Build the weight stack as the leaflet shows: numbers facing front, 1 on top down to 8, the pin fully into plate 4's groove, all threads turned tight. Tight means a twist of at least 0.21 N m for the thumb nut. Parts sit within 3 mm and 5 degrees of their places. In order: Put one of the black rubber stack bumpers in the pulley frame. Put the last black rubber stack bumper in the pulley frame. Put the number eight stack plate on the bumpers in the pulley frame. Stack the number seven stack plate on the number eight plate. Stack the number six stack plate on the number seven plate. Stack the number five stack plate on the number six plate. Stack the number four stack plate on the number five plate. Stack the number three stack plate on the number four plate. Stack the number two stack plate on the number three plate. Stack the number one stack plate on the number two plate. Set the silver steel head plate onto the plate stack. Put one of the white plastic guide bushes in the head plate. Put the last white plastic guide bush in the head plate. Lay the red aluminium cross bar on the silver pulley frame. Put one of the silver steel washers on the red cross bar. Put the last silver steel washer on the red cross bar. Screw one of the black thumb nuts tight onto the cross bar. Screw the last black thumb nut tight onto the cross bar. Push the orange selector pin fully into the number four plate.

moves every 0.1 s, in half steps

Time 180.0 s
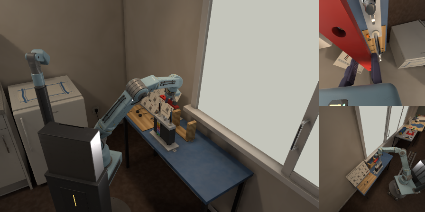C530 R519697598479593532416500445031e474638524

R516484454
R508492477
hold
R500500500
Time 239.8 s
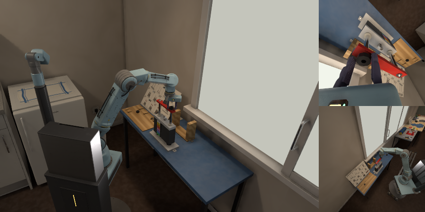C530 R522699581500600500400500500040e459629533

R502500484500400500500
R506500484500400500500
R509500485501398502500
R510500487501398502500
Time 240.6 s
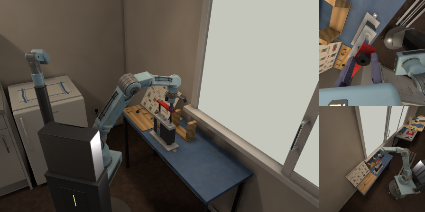C530 R526699576500600500492500400040e465631524

R506502498500466500500
R500500500500492500500
hold
R502500499500500500491
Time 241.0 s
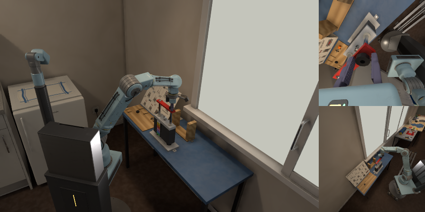C530 R527699576500600500500500400040e467632523

R500500504
R499500509500500500461
R499500509
R500500500
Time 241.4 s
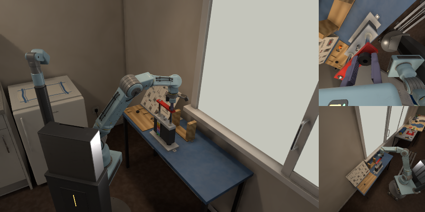C530 R527699577500600500500500400029e467632524

hold
hold
R497500499500528500500
R492500501500568500500
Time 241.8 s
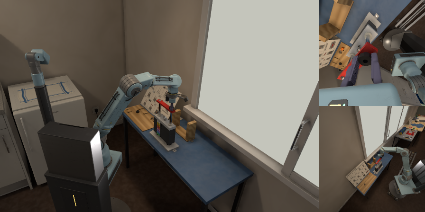C530 R526699577500600500493500400028e467632524

R488500503500594500500
R489500505500602500500
R490500508500604500500
R493500509499602498500
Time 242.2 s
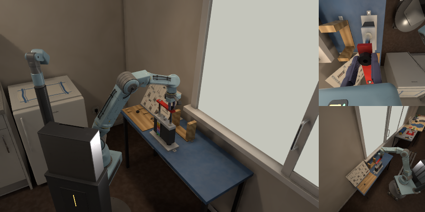C530 R524699578500600500422500438028e462630528

R494500511499602498500
R497500514499604498500e494498516
R499500513499602498500
R504500514499604498500
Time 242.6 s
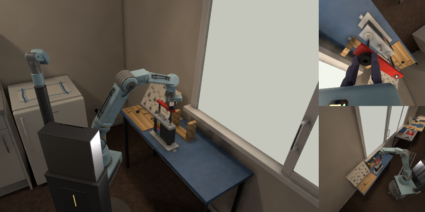C530 R523699581500600501400500510028e460629532

R505500513497604499500
R510500513497604499500
R512500512497606499500
R515500509498606501500
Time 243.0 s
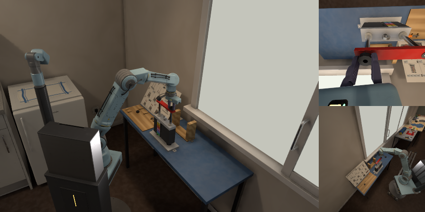C530 R524699583500600500437500577028e459630537

R516500506498606501500
R517500504497606499500
R518500501497608499500
R519500499497608499500e506508515
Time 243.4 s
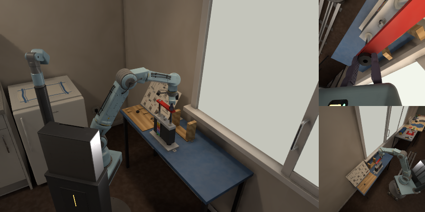C530 R526699584500600501502499600028e459631542

R517500495498610501500
R518500490498612501500
R515500489498612501500
R514500486498610501500
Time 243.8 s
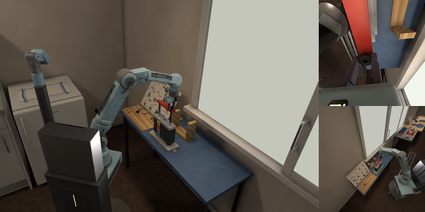C530 R529699583500600501582499558028e459632545

R511500485498610501500
R508500484498612501500
R503500481498614501500
R499500483498612501500
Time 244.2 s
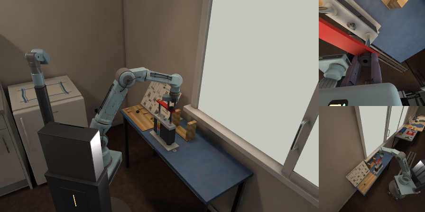C530 R530699580500600501597500478028e456632549

R498500484498610501500e489498509
R494500485498608501500
R492498486498608501500
R491498489498600501500
